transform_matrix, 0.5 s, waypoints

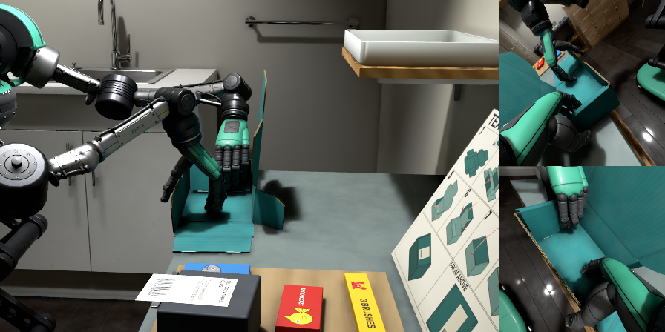R 512 -73 834, -35 0 -93, 87 35 -33, 82, tips 15 -1 124, 21 95 126, 4 96 125, -13 95 122, -27 95 107. L 583 112 830, 0 1 -100, 11 99 1, 40, tips 15 -29 124, 21 -85 125, 4 -84 125, -13 -81 122, -27 -71 109. Base. Camera 620 -1309 1245, 1 97 -26, 100 -1 1
right matrix: -0.331 0.874 -0.355 0.512 0.935 0.355 0.001 -0.073 0.127 -0.331 -0.935 0.834; gripper: 0.082; thumb: 0.015 -0.001 0.124; index: 0.021 0.095 0.126; middle: 0.004 0.096 0.125; ring: -0.013 0.095 0.122; little: -0.027 0.095 0.107
left matrix: -0.994 0.112 0.001 0.583 0.112 0.994 0.008 0.112 0.000 0.008 -1.000 0.830; gripper: 0.040; thumb: 0.015 -0.029 0.124; index: 0.021 -0.085 0.125; middle: 0.004 -0.084 0.125; ring: -0.013 -0.081 0.122; little: -0.027 -0.071 0.109
base: 0.000 0.000 0.000

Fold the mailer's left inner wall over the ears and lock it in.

right matrix: -0.328 0.850 -0.412 0.506 0.934 0.356 -0.009 -0.073 0.139 -0.388 -0.911 0.818; gripper: 0.087; middle: 0.005 0.106 0.127; little: -0.028 0.097 0.106
left matrix: -0.994 0.111 -0.002 0.585 0.111 0.994 0.010 0.113 0.003 0.010 -1.000 0.814; gripper: 0.036; thumb: 0.015 -0.033 0.124; index: 0.021 -0.084 0.125; little: -0.028 -0.070 0.109
